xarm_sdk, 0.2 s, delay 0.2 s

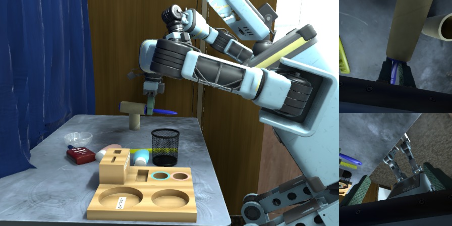R 476 -181 283, -34 15 -93, -41 -91 0, 110. L 558 31 100, 7 0 -100, 14 -99 1, 15. Base. Camera 191 1122 373, 25 -94 -24, -96 -26 3
right.set_servo_cartesian([476.1, -180.6, 283.3, -179.9, 21.6, -24.1])
right.set_gripper_position(850)
left.set_servo_cartesian([558.4, 31.1, 100.4, 179.4, -4.1, 7.9])
left.set_gripper_position(113)
base.move(0.0, 0.0, 0.0)

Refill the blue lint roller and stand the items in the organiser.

right.set_servo_cartesian([476.2, -180.6, 283.3, -179.9, 21.6, -24.1])
left.set_servo_cartesian([539.1, 25.4, 134.4, 179.6, -11.4, -7.3])
left.set_gripper_position(1)
base.move(0.0, -0.2, 0.0)
